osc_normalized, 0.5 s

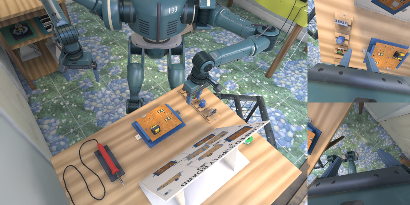R 396 -312 196, 0 0 -100, 0 -100 0, 110. L 438 151 120, 1 -1 -100, 59 -81 1, 41. Base. Camera 1014 -29 852, -60 1 -80, 0 100 1

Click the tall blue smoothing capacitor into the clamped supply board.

[0.000, 0.000, 0.000, 0.000, 0.000, 0.000, -1.00, -0.235, 0.349, -0.227, 0.012, -0.002, -0.001, 0.26, 0.000, 0.000, 0.000]
